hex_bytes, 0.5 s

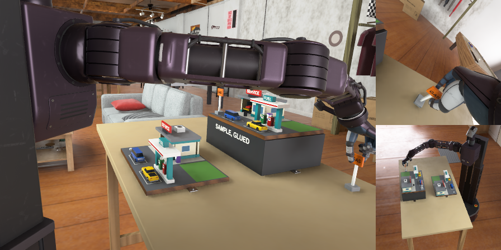R 459 246 669, 0 100 0, 98 0 18, 13, tips 13 22 104, 13 58 105, 6 36 62, -9 33 56, -18 33 50. Base. Camera 1187, 1 25 97, 100 -3 0

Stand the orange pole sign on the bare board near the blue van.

800800800800800800F6780184680D80178F802800800800800800800800800800800800800
